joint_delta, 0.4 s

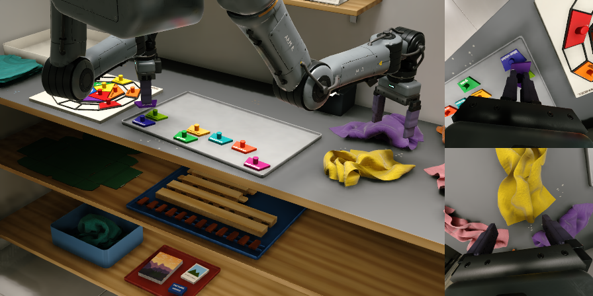R joints 32 -1 -1 64 3 -96 7, 607 -236 124, 0 0 -100, 15 99 0, 94. L joints -16 -7 26 115 4 -97 -59, 297 385 75, 0 0 -100, 48 88 0, 13. Torso joints 557. Base. Camera -629 -980 768, 59 66 -46, 75 -66 2

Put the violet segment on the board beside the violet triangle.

L506496547497557498574487 B500500500
